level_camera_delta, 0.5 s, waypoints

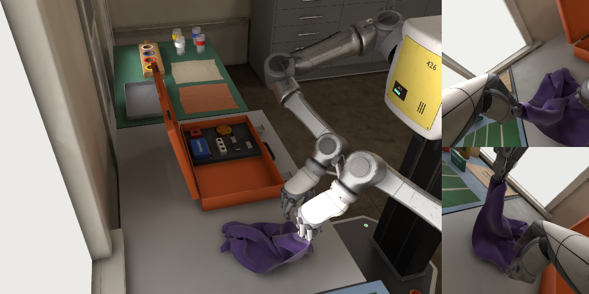R 228 861 769, 1 100 1, -88 1 -47, 21, tips 14 25 134, 17 77 136, 7 47 80, -11 43 71. L 221 766 610, 0 100 0, 93 0 38, 0, tips 18 -46 134, 18 -57 136, 7 -48 68, -11 -47 60. Base. Camera 938, 0 62 79, 100 0 0

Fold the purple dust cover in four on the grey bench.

R505543491499503501498t500501501i500499500m500500500r500500500 L500500500500500500501t505460476i509543472m500500500r500501500 B500500500
